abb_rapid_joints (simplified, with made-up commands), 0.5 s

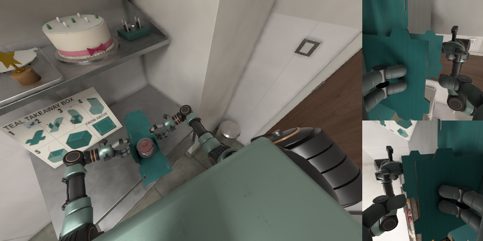R joints 14 5 76 76 -91 89, 492 -57 107, -1 94 -33, 0 -33 -94, 42, tips 0 -30 130, 12 29 130, -12 29 130. L joints 13 8 76 78 -91 89, 492 73 109, 1 -94 -34, 0 -34 94, 42, tips 0 30 129, 12 -29 130, -12 -29 131. Torso joints 833. Base. Camera 118 -35 725, 51 -28 -81, -48 -88 0
T_ROB_R: MoveAbsJ [13.9,5.4,75.5,75.7,-91.4,88.9], v10, fine, tool0;
T_ROB_R: g_MoveTo 42.5;
T_ROB_R: Set_thumb [0.0,-30.4,129.6];
T_ROB_R: Set_index [11.5,29.1,130.3];
T_ROB_R: Set_middle [-11.5,29.2,130.3];
T_ROB_L: MoveAbsJ [13.4,7.6,76.2,77.7,-91.2,89.2], v10, fine, tool0;
T_ROB_L: g_MoveTo 42.1;
T_ROB_L: Set_thumb [0.0,30.0,129.1];
T_ROB_L: Set_index [11.5,-29.3,130.4];
T_ROB_L: Set_middle [-11.5,-29.1,130.6];
Set_torso [833.2];
Set_base [0.0,0.0,0.0];

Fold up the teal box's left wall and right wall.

T_ROB_R: MoveAbsJ [14.7,5.8,68.0,83.5,-90.5,82.5], v80, fine, tool0;
T_ROB_R: g_MoveTo 42.3;
T_ROB_R: Set_thumb [0.0,-30.3,129.3];
T_ROB_R: Set_index [11.5,29.1,131.3];
T_ROB_R: Set_middle [-11.5,29.1,130.2];
T_ROB_L: MoveAbsJ [14.6,7.6,68.2,84.9,-90.8,82.4], v80, fine, tool0;
T_ROB_L: g_MoveTo 41.9;
T_ROB_L: Set_thumb [0.0,30.2,128.8];
T_ROB_L: Set_index [11.5,-28.5,130.7];
T_ROB_L: Set_middle [-11.5,-28.2,130.5];
Set_base [0.0,-0.1,0.0];
